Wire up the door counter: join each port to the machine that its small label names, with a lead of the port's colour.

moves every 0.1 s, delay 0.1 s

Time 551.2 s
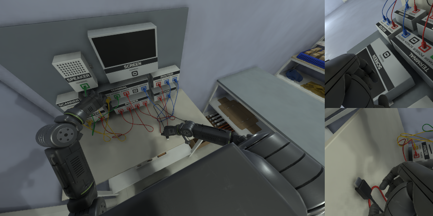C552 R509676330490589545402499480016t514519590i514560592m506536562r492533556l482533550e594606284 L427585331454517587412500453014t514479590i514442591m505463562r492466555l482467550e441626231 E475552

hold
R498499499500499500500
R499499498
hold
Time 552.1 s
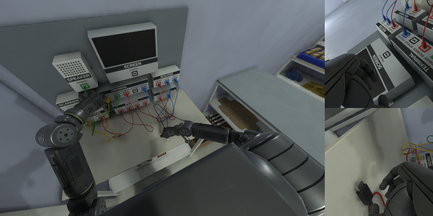C552 R508678329486588545404500471016t514519590i514560592m506536562r492533556l482533550e593605287 L427585331454517587412500453014t514479590i514442591m505463562r492466555l482467550e440626231 E475552

R500509498
R500504499
hold
hold
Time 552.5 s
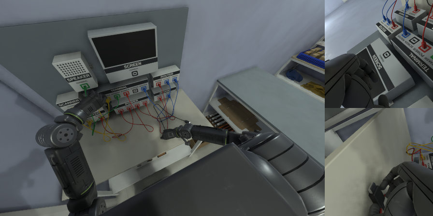C552 R508682328487588545404500471016t514519590i514560592m506536562r492533556l482533550e592606287 L427585331454517587412500453014t514479590i514442591m505463562r492466555l482467550e440626231 E475552

hold
Rt501505500i501495500
hold
Ri501495500
Rt500502500i500495500
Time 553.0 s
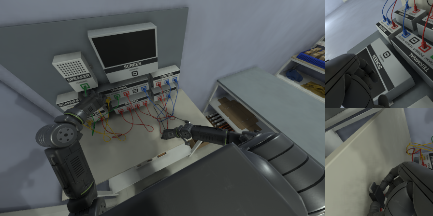C552 R508682328487588545404500471010t515523590i515556591m506536562r492533556l482533550e592606287 L427585331454517587412500453014t514479590i514442591m505463562r492466555l482467550e440626231 E475552

Ri500495500
Rt499499499i500498499
Rt500505498i501495497m500500498r500500498l500500498
Rt501510495i502491494m500500497l501500498
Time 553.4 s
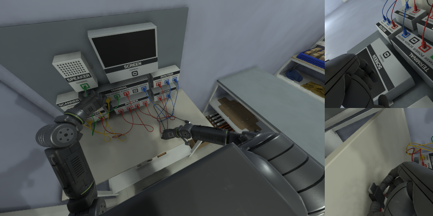C552 R508682328487588545404500471009t514523590i515553591m506536562r492533556l482533550e592606287 L427585331454517587412500453014t514479590i514442591m505463562r492466555l482467550e441626231 E475552

Rt501507497i501494497r500500497
Rt500503499i500497499m500500497l501501498
Rm500500497r500500498
Rr500500498l500500498
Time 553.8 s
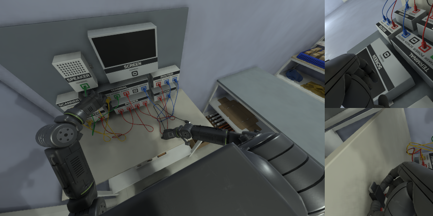C552 R508682328487588545404500471008t515524590i515553591m506537558r492533553l483534547e592606287 L427585331454517587412500453014t514479590i514442591m505463562r492466555l482467550e440626231 E475552

Rt501505498i501494498m500500497r500500498l500500498
hold
R505498501500496500500m500500498r500500498l500500498
R516495505500489500500e509478522
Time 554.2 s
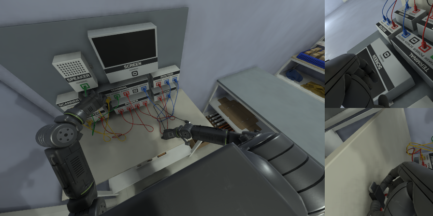C552 R508682328486588545404500471008t515524590i515553591m506537555r492533551l482534545e592606287 L427585331454517587412500453014t514479590i514442591m505463562r492466555l482467550e440626231 E475552

R528494511500482499500t500505498m500501498r500500498l500500498e511471527
R534495516500476499500t500506498i501493497r500501498l500501499
R535497518500472500500t500507497i501492496
R533498518500470501500t501509497i502491496
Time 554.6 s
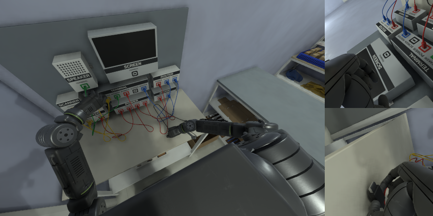C552 R518681332478589541413502451008t515524590i515553592m506537553r492534548l482534543e595598294 L427585331454517587412500453014t514479590i514442591m505463562r492466555l482467550e440626231 E475552

R531499518500470501500t501510496i502490495r499501499l500501499
R529502519500471501500t501511495i502488494
R525503517499475500500t501512494
R520503514499481500500r500501500
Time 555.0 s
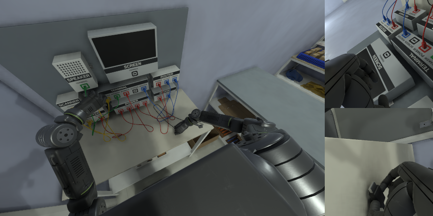C552 R528681339464588530436500423008t515524590i515553592m506538553r491535547l482535543e593598296 L427585331454517587412500453014t514479590i514442591m505463562r492466555l482467550e440626231 E475552

R513502509500487499500i503487493
Rt500510496i502489495
Rt500506498i501493497r500501499
hold
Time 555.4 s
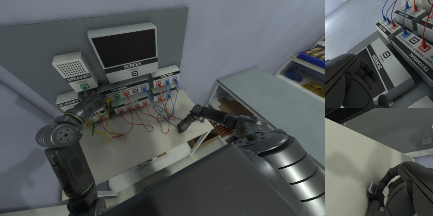C552 R532682342460588524448500415008t515524590i516553592m506538553r492536547l482535543e589599300 L427585330454517587412500453014t514479590i514442591m505463562r492466555l482467550e441626231 E475552

R500499499500500500500t501505498i501494497
hold
hold
hold
Rt500503499i500497499
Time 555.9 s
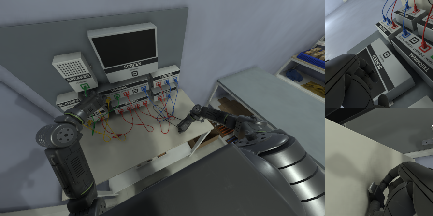C552 R532682342460588524448500414008t515524590i515552592m506538553r492536547l482535542e588599300 L427585330454517587412500453014t514479590i514442591m505463562r492466555l482467550e440626231 E475552

Rt499500500i499500500
Rt500499500i500501500
Rt500498500i500502500
Rt500497500i500502500
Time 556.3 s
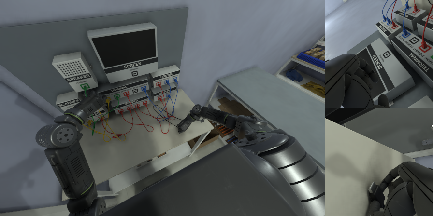C552 R532682342460588524448500414010t515523591i515554592m506538553r492536547l482535542e588599300 L427585330454517587412500453014t514479590i514442591m505463562r492466555l482467550e440626231 E475552

Rt500497500i500503500
Rt499496500i499506500m500499503r500499503l500499503
Rt499498500i499504500m500499506
Rm500499506r500498506l501498505
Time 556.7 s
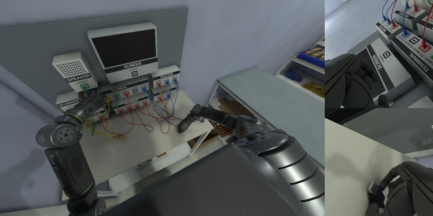C552 R532682342460588524448500414016t514519591i514558592m506537554r492536548l482535544e588599300 L427585330454517587412500453014t514479590i514442591m505463562r492466555l482467550e440626231 E475552

Rm500500505r500499503l500499502
Rm499500504
Rr500500502l500500501
R499494498500501500500m500500502r500500503
